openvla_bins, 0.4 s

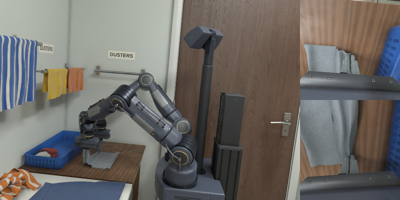R -297 288 1636, -8 99 13, -99 -9 8, 2. L -329 309 1436, -8 99 13, -99 -9 8, 2. Base. Camera 552, 8 -99 -13

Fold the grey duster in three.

134 120 126 130 126 131 0 137 116 126 127 127 132 0 128 128 128
